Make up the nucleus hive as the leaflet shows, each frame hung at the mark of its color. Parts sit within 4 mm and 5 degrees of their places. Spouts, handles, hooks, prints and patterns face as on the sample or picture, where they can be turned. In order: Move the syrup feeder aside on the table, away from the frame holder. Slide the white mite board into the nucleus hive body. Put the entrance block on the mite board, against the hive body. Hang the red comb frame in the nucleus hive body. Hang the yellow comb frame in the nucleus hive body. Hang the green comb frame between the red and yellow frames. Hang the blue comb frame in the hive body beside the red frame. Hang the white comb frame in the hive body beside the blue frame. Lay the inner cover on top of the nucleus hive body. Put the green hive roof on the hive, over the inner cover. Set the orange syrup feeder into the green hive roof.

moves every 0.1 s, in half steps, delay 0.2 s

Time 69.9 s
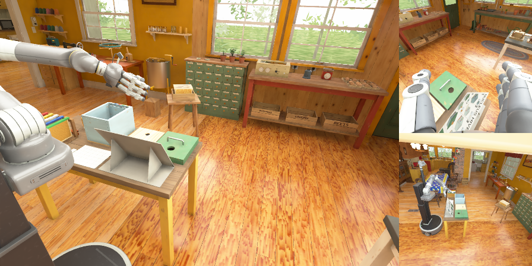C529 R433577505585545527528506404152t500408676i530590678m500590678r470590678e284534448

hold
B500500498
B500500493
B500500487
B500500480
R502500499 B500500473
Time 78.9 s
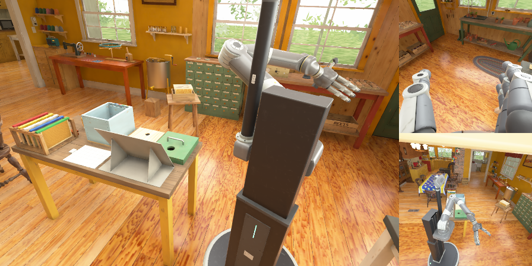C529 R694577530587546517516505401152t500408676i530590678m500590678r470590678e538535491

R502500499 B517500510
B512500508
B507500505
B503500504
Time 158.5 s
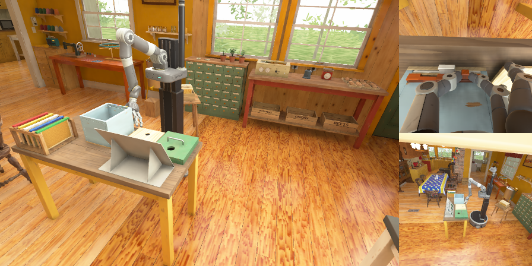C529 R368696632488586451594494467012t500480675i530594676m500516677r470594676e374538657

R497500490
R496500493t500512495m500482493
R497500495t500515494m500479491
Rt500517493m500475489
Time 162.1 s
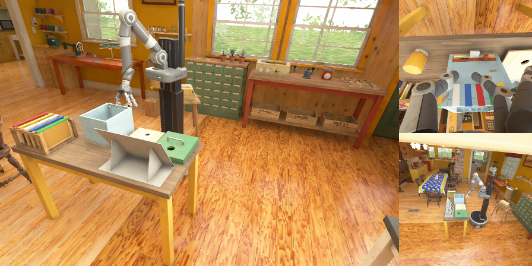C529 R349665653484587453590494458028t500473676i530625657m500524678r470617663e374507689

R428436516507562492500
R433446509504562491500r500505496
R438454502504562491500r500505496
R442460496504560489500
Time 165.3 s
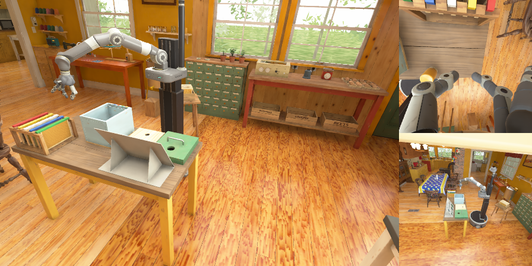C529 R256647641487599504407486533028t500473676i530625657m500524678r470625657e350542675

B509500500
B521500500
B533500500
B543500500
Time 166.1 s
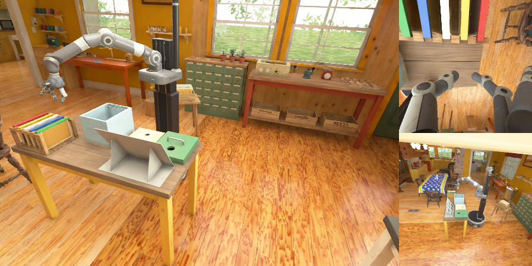C529 R244647622487599504407486533028t500473676i530625657m500524678r470625657e339541659

B562500500
B558500500
B552500500
B544500499
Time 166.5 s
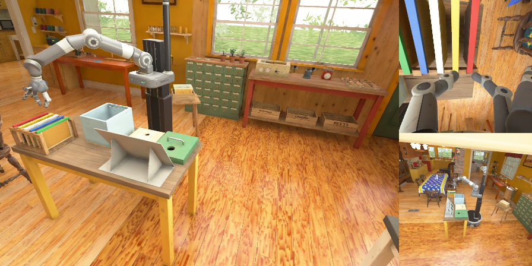C529 R229647598487599504407486533028t500473676i530625657m500524678r470625657e324542635

B534500499
B522500500
B510500500
hold
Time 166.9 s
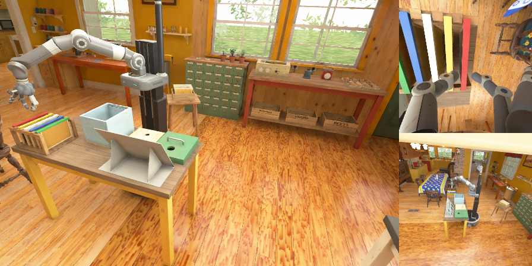C529 R219647583487599505407486533028t500473676i530625657m500524678r470625657e314542618

hold
hold
hold
R502516499
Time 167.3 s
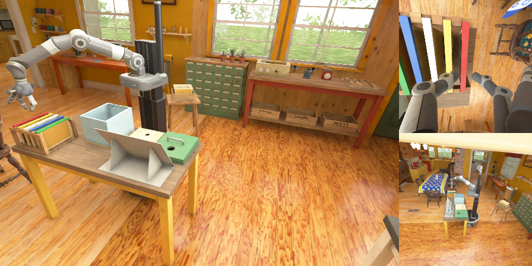C529 R219647583487599504407486533028t500473676i530625657m500524678r470625657e312542616

R504530498
R503534496
R501528497
R500516500500500500500
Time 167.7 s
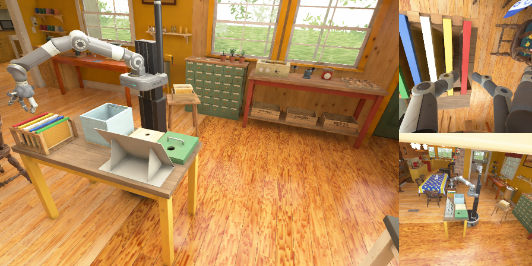C529 R219651582487599504407486533028t500473676i530625657m500524678r470625657e312543616

R499508503
R500504500
R500502500
hold
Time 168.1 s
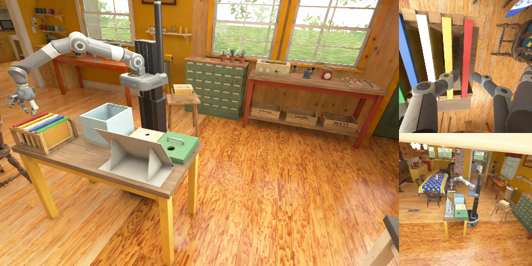C529 R219655582487599504407486533028t500473676i530625657m500524678r470625657e311545615

hold
R496514502
R494528501
R492538502
R494538501
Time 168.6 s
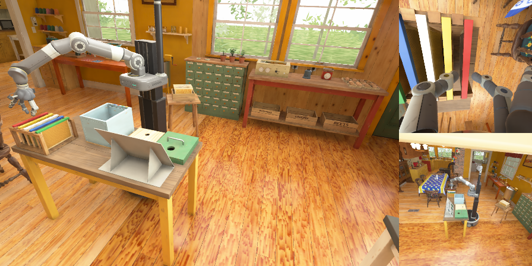C529 R219656582487599504407486533028t500473676i530625657m500524678r470625657e311546615

R496532502
R497520499t500504500m500496500
R498512501t500505500m500495500
R500508500t500505500
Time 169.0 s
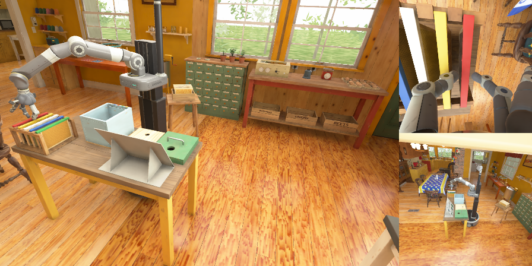C529 R218664583487599505407486533028t500473676i530625657m500524678r470625657e308552615

R500504500t500505500m500495500
Rt500502499m500497499r500499500
Rt500506498i500497502m500490496r500496504
Rt500510496i500493506m500483493r500493506
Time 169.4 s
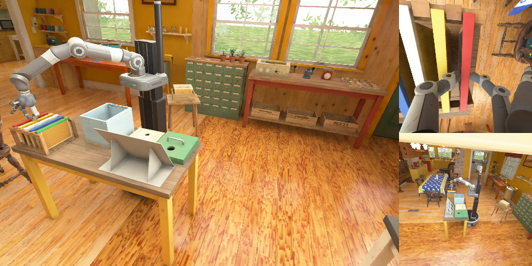C529 R217666583487599504407486533017t500479676i530625657m500520678r470625657e308553615

Rt500512495i500493506m500481492r500492506
Rt500513495i500492506m500481492r500490508
Ri500492506r500493505
Ri500492506r500497502
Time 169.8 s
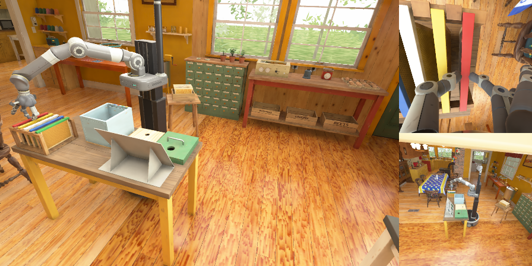C529 R217666583487599504407486533014t500480675i530619662m500517677r470614666e308553615

Ri500492505r500499501
Ri500492505r500501499
Ri500493504
Ri500492504
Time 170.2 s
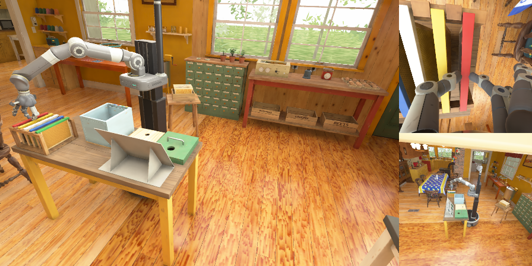C529 R217666583487599504407486533014t500480675i530608670m500517677r470607671e308553615

Rr500497502
Ri500494503r500495503
Ri500494503
hold
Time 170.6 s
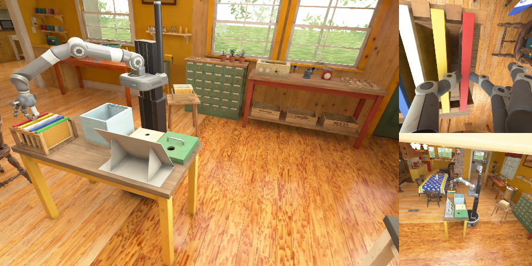C529 R217666583487599504407486533014t500480675i530600674m500517677r470607671e308553615

R500490500
R500474500r500498501
R500452500
R501430502
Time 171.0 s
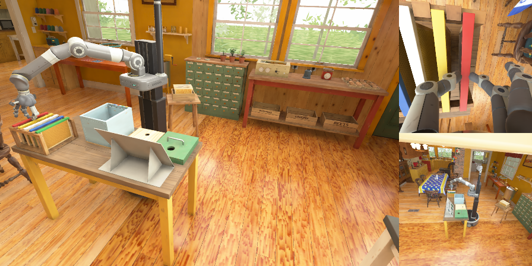C529 R217665583487599504407486533014t500480675i530595676m500517677r470603673e308553615

R503416501502500499500
R500406500m500482493r500498501
R499404498
R499404498
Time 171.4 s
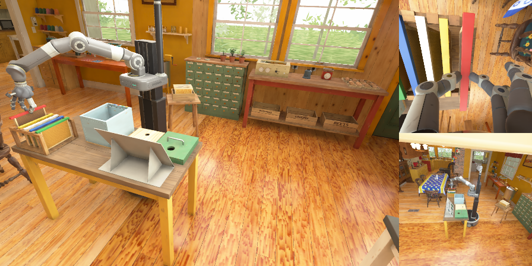C529 R217649583487599505407486533014t500480675i530595676m500517677r470602674e310545616

R519408502
R553416507
R584424512
R603434513
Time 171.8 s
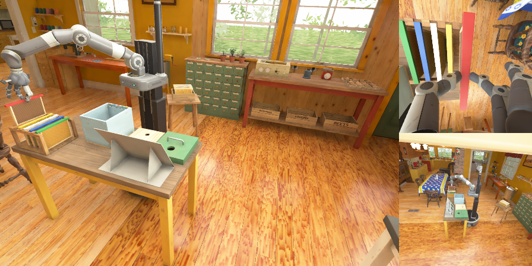C529 R220628583487599505407486533014t500480675i530595676m500518677r470600674e315535618

R613446515502502499500
R617456515
R622466515
R626476515
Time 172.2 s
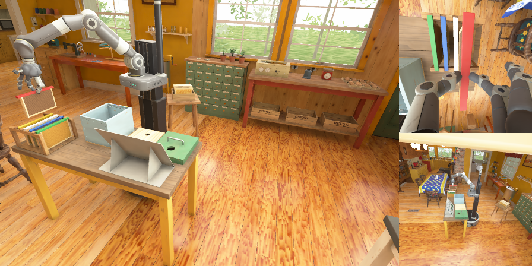C529 R243615586486599505407485533014t500480675i530595676m500518677r470600674e333514622

R627488517
R627496517
R627500517501502497500
R627502517
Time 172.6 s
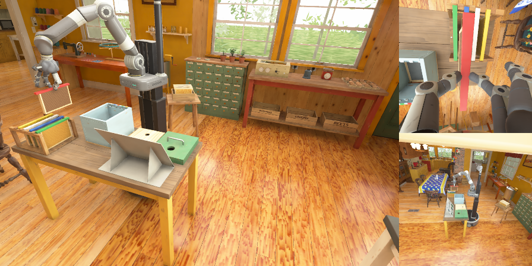C529 R270610589486599505407485534014t500480675i530595676m500518677r470600674e353499631

R627504517
R627504517
R625504518
R625504518
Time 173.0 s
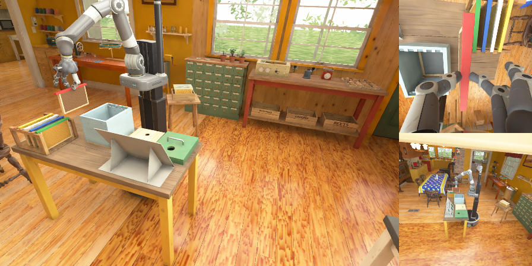C529 R298611592486599505407486534014t500480675i530595676m500518677r470600674e367490645

R621502518
R614500517
R598502513
R577502511
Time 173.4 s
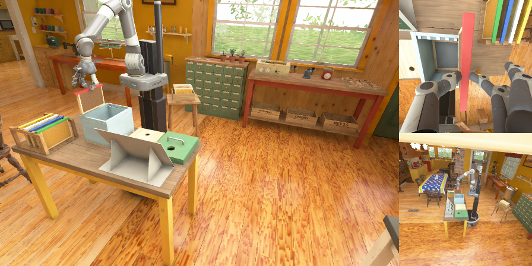C529 R325611596486599505407486534014t500480675i530595676m500518677r470600674e375486660

R555502506
R536504504
R521504503
R513502503
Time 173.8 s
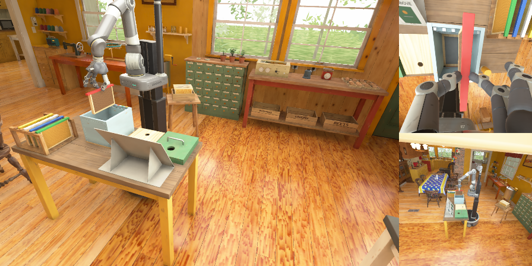C529 R341612598487599505407486534014t500480675i530595676m500518677r470600674e377485669

hold
R502500499500502500500
hold
hold
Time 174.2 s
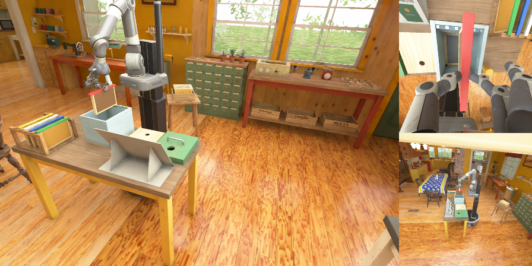C529 R343613598487599505407486534014t500480675i530595676m500518677r470600674e377485670

hold
hold
R501512502
R501528502500498500500
